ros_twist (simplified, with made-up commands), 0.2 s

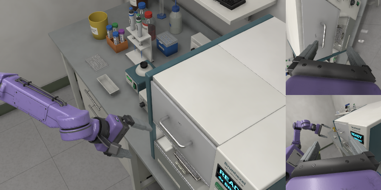R 508 -355 1382, 33 94 -7, 93 -34 -17, 94. L 545 10 1294, 70 -16 -69, -70 1 -71, 94. Camera 298 -506 2096, 33 60 -73, 84 -53 -6

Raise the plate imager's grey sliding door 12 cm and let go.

finished: true
